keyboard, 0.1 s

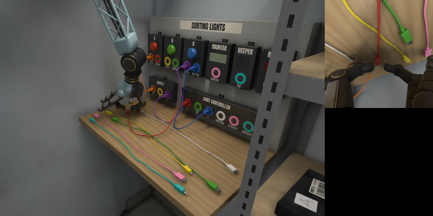R -156 418 937, -18 92 35, -98 -13 -15, 23, tips 0 -24 158, 30 125 157, 0 22 160, -30 120 162. Camera 447, 1 40 92, 100 -3 0

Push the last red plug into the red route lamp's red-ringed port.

> f1 s1 i1 x1
